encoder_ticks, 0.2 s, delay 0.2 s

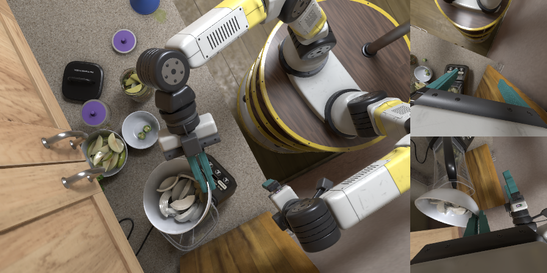R joints 17 16 28 58 37 82 -62, 608 -6 550, 24 83 -50, -96 29 2, 6. L joints -14 6 -3 74 -9 102 9, 495 155 409, 0 0 -100, 0 100 0, 110. Camera 576 -65 1331, -3 -3 -100, -80 60 1
2239,2234,2363,2709,2473,2984,1337,6,1893,2122,2010,2884,1947,3203,2147,110

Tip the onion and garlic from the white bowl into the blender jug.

2177,2255,2402,2760,2508,2902,1333,0,1893,2121,2010,2885,1948,3203,2146,110
